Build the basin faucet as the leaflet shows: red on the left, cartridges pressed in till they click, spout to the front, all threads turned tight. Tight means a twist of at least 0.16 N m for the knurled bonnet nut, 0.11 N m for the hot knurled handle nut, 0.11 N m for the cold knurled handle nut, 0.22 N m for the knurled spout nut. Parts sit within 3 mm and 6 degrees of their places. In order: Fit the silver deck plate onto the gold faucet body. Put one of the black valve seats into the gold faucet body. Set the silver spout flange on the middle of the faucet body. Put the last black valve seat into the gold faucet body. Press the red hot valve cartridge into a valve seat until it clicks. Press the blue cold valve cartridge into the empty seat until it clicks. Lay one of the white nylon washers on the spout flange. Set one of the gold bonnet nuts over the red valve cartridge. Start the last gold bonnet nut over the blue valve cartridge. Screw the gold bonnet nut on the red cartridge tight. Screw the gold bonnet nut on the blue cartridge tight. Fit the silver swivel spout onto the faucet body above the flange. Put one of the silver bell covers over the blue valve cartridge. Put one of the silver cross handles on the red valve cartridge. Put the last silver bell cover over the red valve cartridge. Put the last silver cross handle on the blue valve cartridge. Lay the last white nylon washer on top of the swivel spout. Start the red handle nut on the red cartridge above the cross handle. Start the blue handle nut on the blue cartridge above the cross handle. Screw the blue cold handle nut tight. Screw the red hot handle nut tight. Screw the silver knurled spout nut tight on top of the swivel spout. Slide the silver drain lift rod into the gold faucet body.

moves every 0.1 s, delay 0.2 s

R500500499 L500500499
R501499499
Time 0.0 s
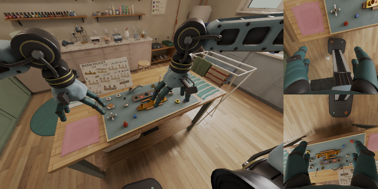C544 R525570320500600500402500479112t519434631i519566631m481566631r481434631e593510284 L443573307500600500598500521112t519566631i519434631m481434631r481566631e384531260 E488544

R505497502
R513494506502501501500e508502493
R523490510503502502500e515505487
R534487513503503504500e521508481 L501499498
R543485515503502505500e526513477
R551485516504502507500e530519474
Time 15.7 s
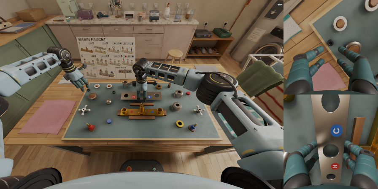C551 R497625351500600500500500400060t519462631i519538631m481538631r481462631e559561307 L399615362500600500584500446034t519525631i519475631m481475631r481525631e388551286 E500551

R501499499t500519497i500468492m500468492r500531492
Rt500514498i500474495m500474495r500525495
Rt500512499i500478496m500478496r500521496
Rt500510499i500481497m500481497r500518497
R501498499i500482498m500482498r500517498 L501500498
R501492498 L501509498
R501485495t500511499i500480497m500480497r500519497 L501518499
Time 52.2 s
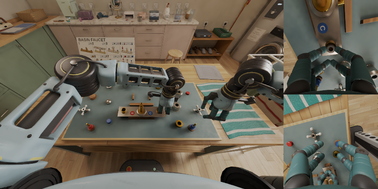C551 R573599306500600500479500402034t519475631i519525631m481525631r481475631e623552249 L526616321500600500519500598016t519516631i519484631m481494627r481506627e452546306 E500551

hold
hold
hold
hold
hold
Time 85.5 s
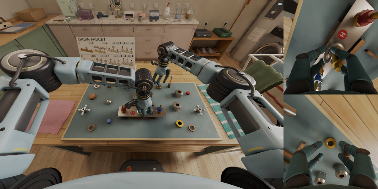C551 R527614373500600500573500568039t518472631i519527631m481528631r481472631e567557307 L498616318500600500447500585007t518505631i519482631m481482631r481507631e425542305 E500551

hold
L500499500t500499500i500501500r500498500
L499500500t500503501i500501501m500502501r500502501
Lt500507501i500500501m500501501r500506501
Lt500508501i500500501m500501501r500507501
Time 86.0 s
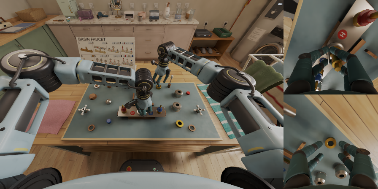C551 R527614373500600500573500568039t518472631i519527631m481528631r481472631e567557307 L498616318500600500447500585000t519504630i519488629m481488630r481505630e425542305 E500551

Lt500507501i500500501r500507501
Lt500503501
Lr500502501
L500499499
hold
Lr500499500
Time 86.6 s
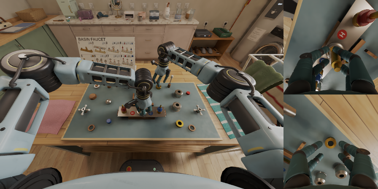C551 R527614373500600500573500568039t518472631i519527631m481528631r481472631e567557307 L498616318500600500447500585007t519512631i519489631m481489631r481512631e425542305 E500551

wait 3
Lt500499499
Lt500494499i500504500m500504500r500494499
Lr500494500
Lt500496500i500505500m500504500
Lt500496500i500505500r500498500
Lt500495498i500508496m500509496r500491496
Lt500484491i500524485m500525485r500475484
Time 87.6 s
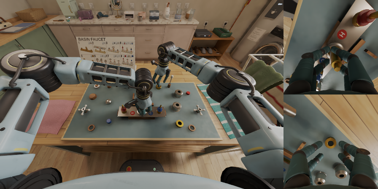C551 R527614373500600500573500568039t518472631i519527631m481528631r481472631e567557307 L498616318500600500447500585000t519508631i519492631m481491631r481508632e425542305 E500551

Lt500475483i500536471m500537471r500463470
Lt500474481i500538468m500539467r500461466
Lt500477483i500535470m500539468r500462467
Lt499482488i500530478m500533476r500467476
Lt499485491i500526482m500529481r500472480
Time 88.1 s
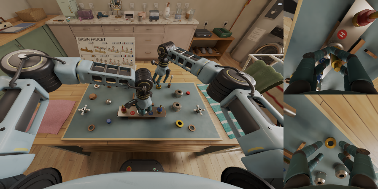C551 R527614373500600500573500568039t518472631i519527631m481528631r481472631e567557307 L498616318500600500447500585000t519503628i519496629m481493630r481505630e425542305 E500551

hold
hold
Lr500471480
hold
hold
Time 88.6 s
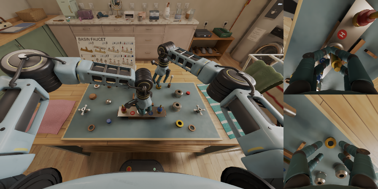C551 R527614373500600500573500568039t518472631i519527631m481528631r481472631e567557307 L498616318500600500447500585000t519505629i519495630m481493630r481505630e425542305 E500551

L500495498
L500491498
L500488499
L500488499
L500487499
L500486498
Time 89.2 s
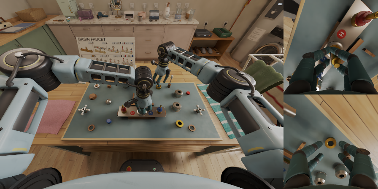C551 R527614373500600500573500568039t518472631i519527631m481528631r481472631e567557307 L498613318500600500447500585000t519505629i519495630m481493630r481505630e425541305 E500551

L503485494
L506485488
L511489481500499499500
L513495476500497497500
L511500476499493494500
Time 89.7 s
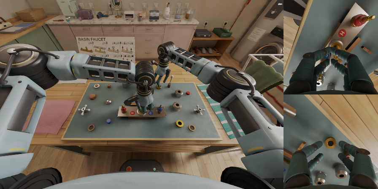C551 R527614373500600500573500568039t518472631i519527631m481528631r481472631e567557307 L500607315501600500446500584000t518504628i519496629m481493630r481505630e425538305 E500551

L507503480498490492500
L503504485497489490500
L501505487496489489500
L500505489496489489500
L499506489495488489500
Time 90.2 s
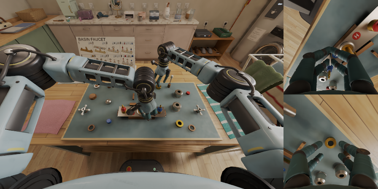C551 R527614373500600500573500568039t518472631i519527631m481528631r481472631e567557307 L504608307512599498436509577000t518503628i519496630m481493630r481505630e422539304 E500551

L498506490495488489500e480509495
L498506491495488489500
L498505492495489490500
L498505492494489490500
L498506491494489490500
